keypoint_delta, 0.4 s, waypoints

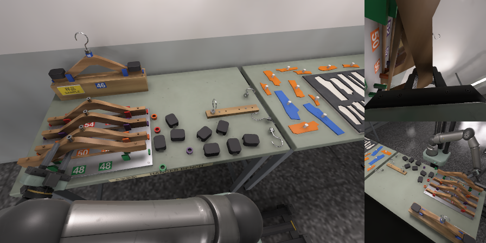R -402 488 263, 22 -22 95, -50 -86 -9, 35. Base. Camera 626, 0 79 62, 100 0 0

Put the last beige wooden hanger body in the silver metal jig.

R499539500483470497518531503
